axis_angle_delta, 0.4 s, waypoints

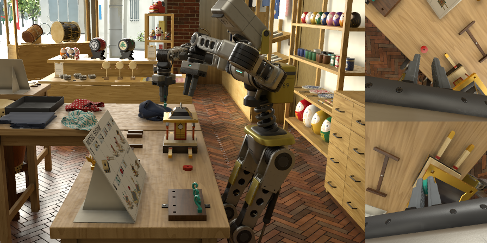R 412 -210 228, 0 -1 -100, -86 -51 0, 8. L 379 167 328, 23 11 -97, 43 -90 0, 24. Base. Camera 769 1826 640, -21 -95 -24, -98 21 2

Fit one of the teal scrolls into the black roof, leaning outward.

right position: -0.8 -1.0 -1.0; rotation: -0.09 -0.01 1.00 3.1; gripper: 0.0
left position: 0.0 0.1 0.0
base: 0.0 0.0 0.0
